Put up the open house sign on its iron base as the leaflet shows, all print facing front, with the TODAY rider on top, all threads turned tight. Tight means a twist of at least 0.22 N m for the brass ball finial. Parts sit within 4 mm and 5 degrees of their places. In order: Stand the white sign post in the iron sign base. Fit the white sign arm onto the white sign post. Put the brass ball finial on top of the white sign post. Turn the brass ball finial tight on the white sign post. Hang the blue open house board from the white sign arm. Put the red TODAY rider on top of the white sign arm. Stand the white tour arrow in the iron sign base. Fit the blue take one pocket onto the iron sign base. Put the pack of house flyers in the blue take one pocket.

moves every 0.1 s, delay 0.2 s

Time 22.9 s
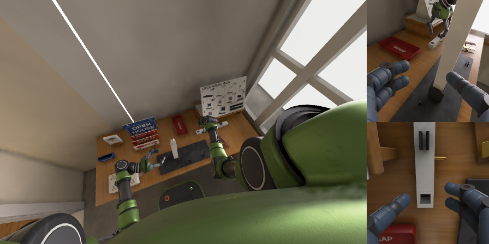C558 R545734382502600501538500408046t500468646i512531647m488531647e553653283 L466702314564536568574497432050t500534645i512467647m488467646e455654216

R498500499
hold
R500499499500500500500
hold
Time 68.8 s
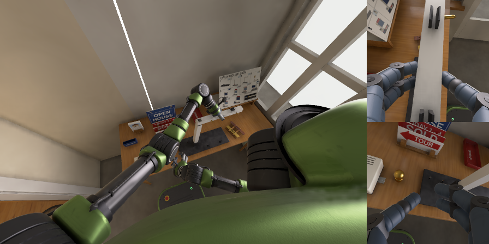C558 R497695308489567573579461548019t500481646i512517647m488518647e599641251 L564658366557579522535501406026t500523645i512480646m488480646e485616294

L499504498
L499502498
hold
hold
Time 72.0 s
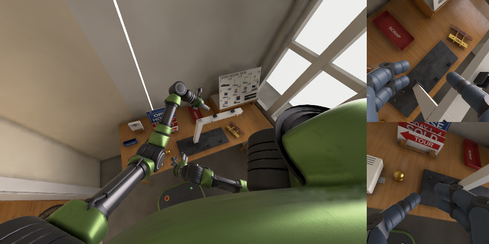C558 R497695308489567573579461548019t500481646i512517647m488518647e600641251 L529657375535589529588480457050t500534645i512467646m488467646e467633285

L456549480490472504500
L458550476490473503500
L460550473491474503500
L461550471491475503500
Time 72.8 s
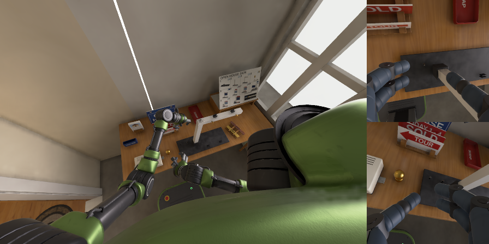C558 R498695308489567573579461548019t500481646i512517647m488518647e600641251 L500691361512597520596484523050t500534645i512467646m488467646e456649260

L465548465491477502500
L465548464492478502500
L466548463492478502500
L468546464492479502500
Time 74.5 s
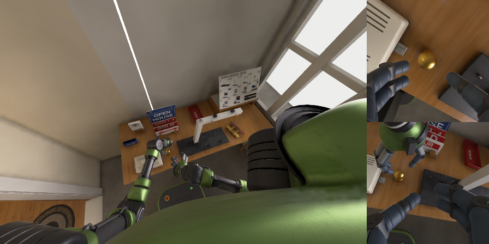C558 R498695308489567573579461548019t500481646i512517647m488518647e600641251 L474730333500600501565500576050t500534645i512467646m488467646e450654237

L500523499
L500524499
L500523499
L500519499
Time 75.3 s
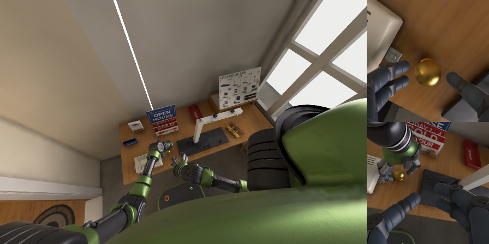C558 R498695308489567573579461548019t500481646i512517647m488518647e600641251 L474743333500600499565500576050t500534645i512467646m488467646e451654241

hold
Lt500496500i500504500m500504500
Li500505500
Lt500496500m500504500
Lt500496500i500505500m500504500
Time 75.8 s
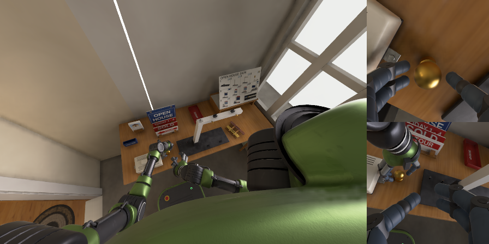C558 R498695308489567573579461548019t500481646i512517647m488518647e600641251 L474743333500600500565500576045t500531645i512470646m488469646e451654242

Lt500496500i500505500m500504500
Lt500496500m500504500
Lt500496500i500504500m500504500
Lt500496500i500504500m500504500
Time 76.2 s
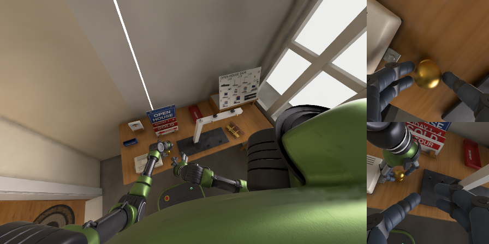C558 R498695308489567573579461548019t500481646i512517647m488518647e600641251 L474743333500600500565500576036t500527645i512475646m488474646e451654242

Lt500501500i500500501m500504500
Lm500504500
Lt500499500i500501499m500499500
Lt500492498i500506498m500503499
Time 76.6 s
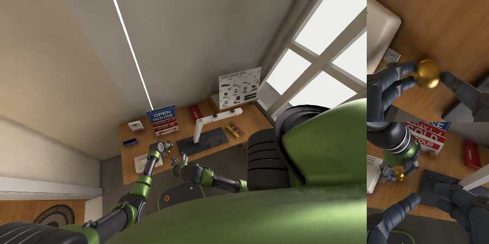C558 R497695308489567573579461548019t500481646i512517647m488518647e600641251 L474743333500600500565500576033t500527645i512476647m488478646e451654242

Lt500488497i500510497m500507498
Lt500490497i500509498m500507498
Lt500490497i500510497m500508498
L500498499t500488496i500512496m500509497
L500495499
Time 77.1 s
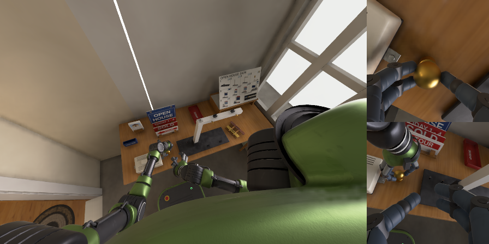C558 R498695308489567573579461548019t500481646i512517647m488518647e600641251 L474743333500600500565500576030t500524645i512477647m488478646e451654242

L500489499t500487496m500510497
L500482499i500512497
L499478499t500486496
L499475499t500485495i500513496m500511497
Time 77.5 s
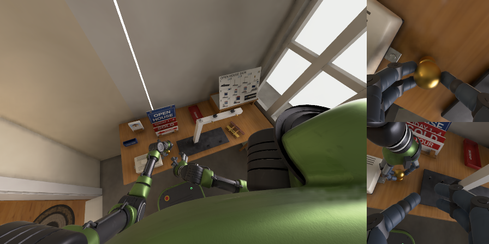C558 R498696308489567573579461548019t500481646i512517647m488518647e600641251 L474740333500600500565500576029t500524645i512477646m488479646e451654240

L499478499t500483494i500515495m500512496
L500483500t500482494i500516495m500513496
L500490499
hold
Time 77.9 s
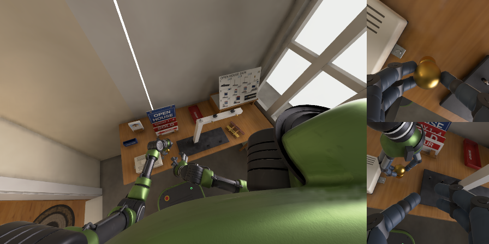C558 R498695308489567573579461548019t500481646i512517647m488518647e600641251 L473733333500600500565500576029t500523645i512477646m488479646e450654238

Lt500483494
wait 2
R499498499 L500497499
R499492499e500493500 L500491499e500492500
R500483499e500484500 L500483499e500484500
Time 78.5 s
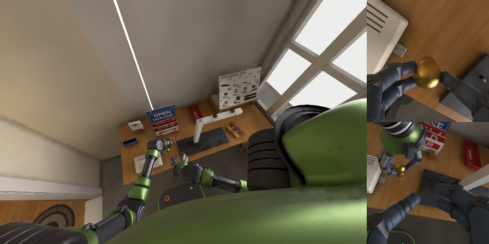C558 R497695308489567573579461548019t500481646i512517647m488518647e600641251 L474732333500600500565500576028t500523645i512477646m488479646e450654237

R500474499e500476500 L500474499e500477499
R500468499e501474500 L500468499e500474498
R500469499e500473500 L500469499e500474499
R500471499e500473500 L500470499e500474499
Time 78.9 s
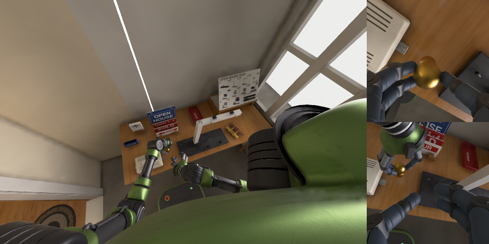C558 R497694308489567573579461548019t500481646i512517647m488518647e600641251 L474731333500600500565500576028t500523645i512477646m488479646e450654237

R500474499e500474500 L499474499e500474500
R500474499e500474500 L499474499e500474500
R500474499e500474500 L500474499e500474500
R499474499e500474501 L500474500e500474500
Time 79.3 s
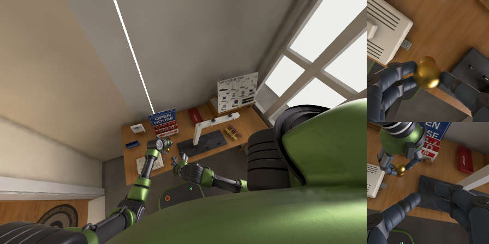C558 R497694308489567573579461548019t500481646i512517647m488518647e600641251 L473730333500600500565500576028t500523645i512477646m488479646e450654237

R499479499e499474501 L500478499e500474501
R499486499e499480501 L500486499e500480502
R500494499
hold
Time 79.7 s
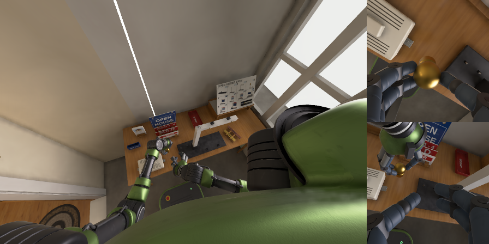C558 R497695308489567573579461548019t500481646i512517647m488518647e599641251 L473732333500600500565500576028t500523645i512477646m488479646e450654237

hold
hold
L503494500
L507488502500501500500
R500499498 L513478505500502500500
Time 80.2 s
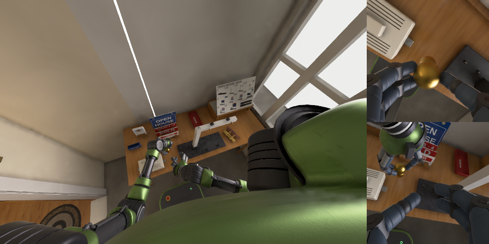C558 R497696308489567573579461548019t500481646i512517647m488518647e599641251 L474732333500600500565500576028t500523645i512477646m488479646e450654237

L519468508500503500500
L526459510500503500500
L531452512500504500500
L533448513500504500500
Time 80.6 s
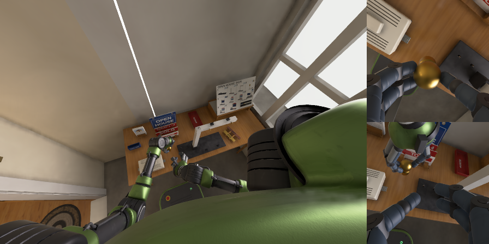C558 R497696308489567573579461548019t500481646i512517647m488518647e600641251 L480723336500600499567500574028t500523645i512477646m488479646e451654239

L533447513500504500500
L534446512500504499500
L534447512499504500500
L534446512499504500500
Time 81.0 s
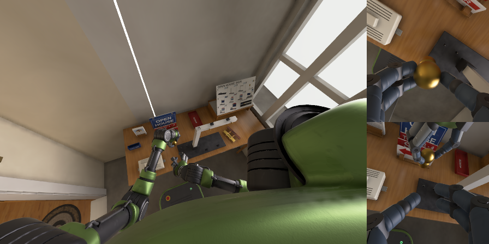C558 R497696308489567573579461548019t500481646i512517647m488518647e600641251 L491706341500600500571500571028t500523645i512477646m488479646e454653245

L534446512500504500500
L534446511500504500500
L535447510500504500500
L536448511500503500500
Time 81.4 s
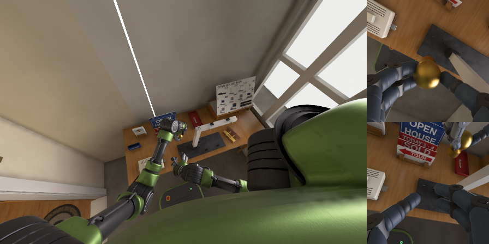C558 R497696308489567573579461548019t500481646i512517647m488518647e599641251 L502688345500600499574501567028t500523645i512477646m488479646e459650255

L537450511500503500500
L540453511501503500500
L542458512501504500500
L542468511
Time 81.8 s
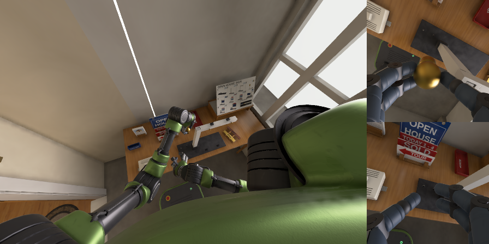C558 R497696308489567573579461548019t500481646i512517647m488518647e599641251 L515671349499600499576501564028t500523645i512477646m488479646e467645265

L539479510501503499500
L530491508
L521500505501502499500
L511505502
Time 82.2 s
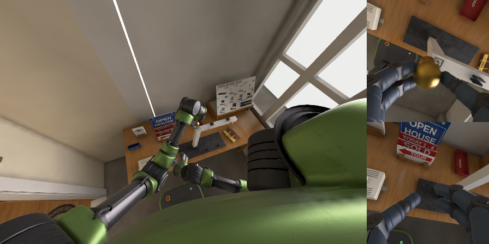C558 R497696308489567573579461548019t500481646i512517647m488518647e599641251 L528663353499600500579500562028t500523645i512477646m488479646e474639273

L505507500
hold
hold
hold
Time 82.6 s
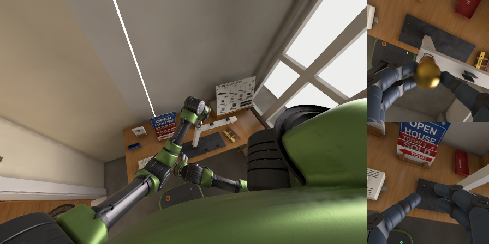C558 R497696308489567573579461548019t500481646i512517647m488518647e599641251 L532665354500600501579500561028t500523645i512477646m488479646e476638273

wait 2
L499501498
L499504498499500500500
L499506498
L499506498
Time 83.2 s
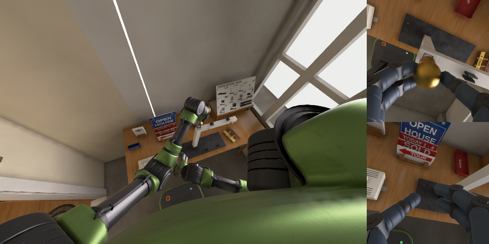C558 R497696308489567573579461548019t500481646i512517647m488518647e599641251 L532665354500600501579500561028t500523645i512477646m488479646e476638273

L499505498
L499505498
L500506498
L500506498
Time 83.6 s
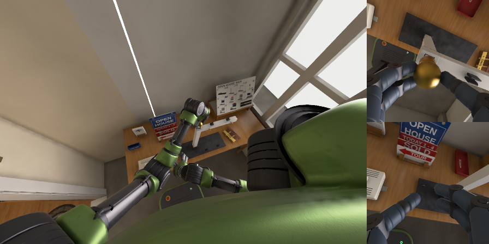C558 R497696308489567573579461548019t500481646i512517647m488518647e599641251 L532668354500600500579500561028t500523645i512477646m488479646e475639273

L500506498
L499506499
L499506499
L499505499
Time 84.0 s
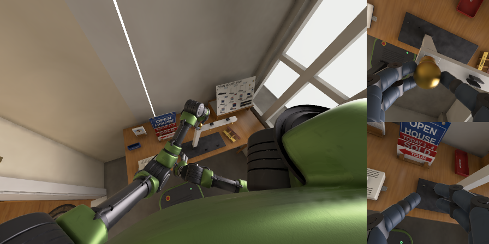C558 R497696308489567573579461548019t500481646i512517647m488518647e599641251 L532670354500600500579500561028t500523645i512477646m488479646e475639272

L499503499
hold
hold
L499499498
hold
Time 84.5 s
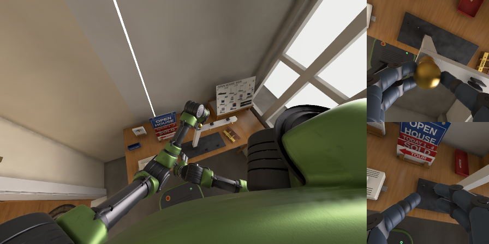C558 R497696308489567573579461548019t500481646i512517647m488518647e599641251 L532672354500600500579500561028t500523645i512477646m488479646e475639272

hold
hold
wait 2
L499499498500520500500
L499499498500540500500
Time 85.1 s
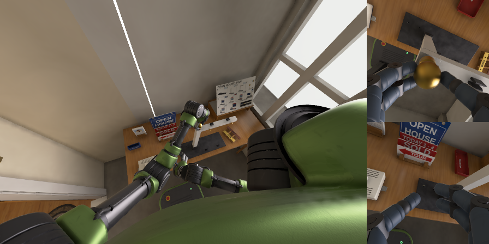C558 R497696308489567573579461548019t500481646i512517647m488518647e599641251 L532672354500600500579500561028t500523645i512477646m488479646e475639272

L499499499500555499500
L499499499500560499500
L499499499500561499500
L499499499500561499500
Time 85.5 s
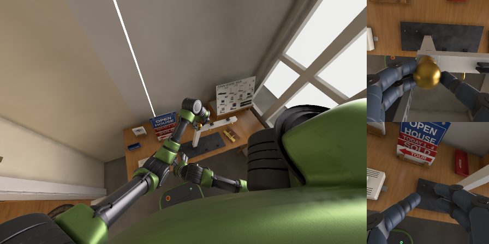C558 R497696308489567573579461548019t500481646i512517647m488518647e599641251 L531672354499600499599501512028t500523645i512477646m488479646e475636278

L499499499500561499500
L499499498500558499500t500487496i500512496m500510497
L499499498500542499500t500496499i500504499m500504499
L500499498500519499500t500501500i500499500m500499500
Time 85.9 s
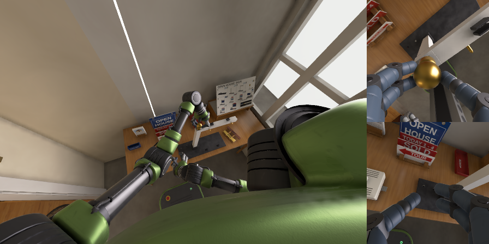C558 R497696308489567573579461548019t500481646i512517647m488518647e599641251 L531672354499600500583501445028t500523645i512477646m488479646e478627287

L500499498500487500500t500502500i500498500m500498500
L500500499500460500500t500503500i500497500m500497500
L500500499500443500500
L500499498500436500500
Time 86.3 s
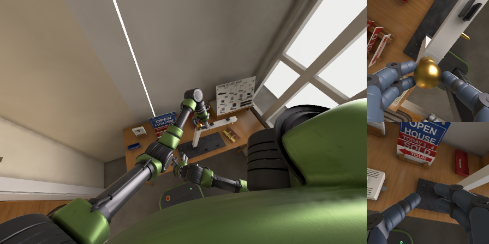C558 R497696308489567573579461548019t500481646i512517647m488518647e599641251 L531672354499600500584500445034t500526645i512475647m488476646e478628286

L500499498500434499500m500499500
L501499498501434499500
L501499499501434499500i500499500m500498500
L501498500501437499500t500497501i500504500m500503501
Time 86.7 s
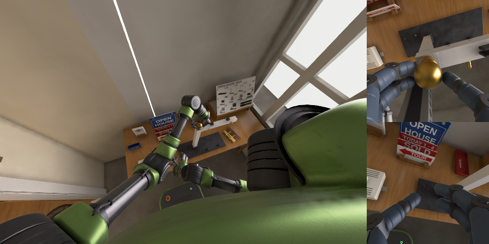C558 R497696308489567573579461548019t500481646i512517647m488518647e599641251 L531672354499600499598501518037t500528645i512474647m488475646e475636277

L501499500501455499500t500501501i500505500
L500500499501479499500i500505500m500504500
L499501498500512500500t500496499i500502499m500502499
L499501498500540500500t500489497i500506498m500505498
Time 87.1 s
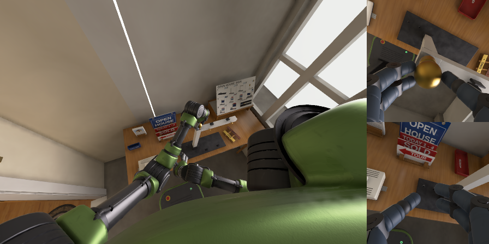C558 R497696308489567573579461548019t500481646i512517647m488518647e599641251 L532672354500600500574500568034t500528646i512476647m488477647e475640271

L499500498500557500500t500487496i500508497m500507498
L499499498500564499500i500509498m500507498
L499499498500566499500t500488496i500511497m500509497
L499498499500567499500t500486496i500512497m500511497
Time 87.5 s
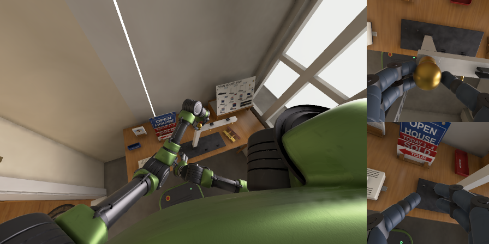C558 R497696308489567573579461548019t500481646i512517647m488518647e599641251 L531672354499600499598501520030t500524645i512477646m488479646e475637276

L499498499500567499500t500485495i500514496m500512496
L499498499500564499500t500488496i500511497m500510497
L500498498500545498500t500496499i500504499m500503499
L500498498500521499500t500501500i500499500m500499500
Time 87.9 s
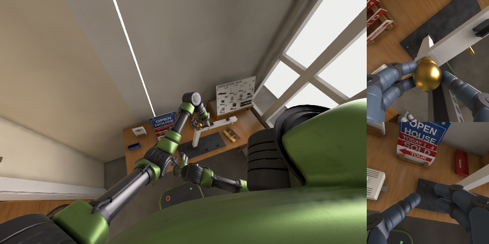C558 R497696308489567573579461548019t500481646i512517647m488518647e599641251 L531672354499600500584501446029t500524644i512477646m488479646e478628286

L500498498500488500500t500502500i500497500m500497500
L500499498500460500500t500502500
L500499498500443500500
L500499498500436499500t500501500i500499500
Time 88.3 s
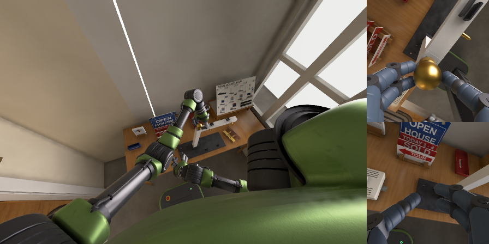C558 R497696308489567573579461548019t500481646i512517647m488518647e599641251 L531672354499600500584500445034t500527645i512475646m488476646e478628286

L500499499500434499500
L501499499500434499500
L501499499500433500500
L501499499501437500500t500497501i500504500m500502501
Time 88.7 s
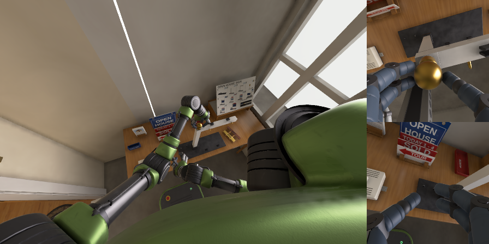C558 R497696308489567573579461548019t500481646i512517647m488518647e599641251 L531672354499600499598501518036t500528645i512474646m488476646e475636277

L501499499501455499500t500501501i500505500m500503501
L500499499501479499500
L499499498501512500500t500496499i500502499m500502499
L499499498501540500500t500488497i500507498m500506498
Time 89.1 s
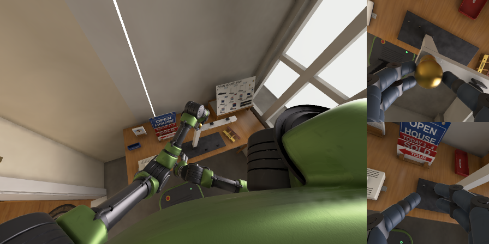C558 R497696308489567573579461548019t500481646i512517647m488518647e599641251 L531672354500600499573500568034t500528646i512477647m488478647e475640271

L499499498500557500500
L499499499500564499500t500492498
L499499499500567499500t500491497i500509497m500506498
L499498499500567499500t500489497i500511497m500507498
